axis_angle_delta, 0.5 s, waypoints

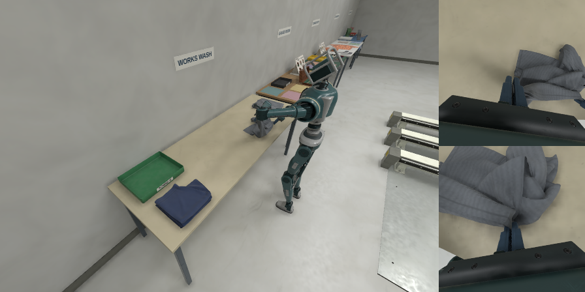R 394 -191 44, 48 27 -84, 48 -88 -1, 3. L 468 138 218, 46 -6 -89, -16 -99 -1, 4. Base. Camera -185 1534 1110, 48 -61 -62, -80 -61 -2

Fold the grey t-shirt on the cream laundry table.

right position: -0.2 -0.1 -0.5; rotation: -0.68 0.72 0.09 0.6; gripper: 4.3
left position: 0.0 0.0 0.0; gripper: 0.6
base: 0.0 0.0 0.0
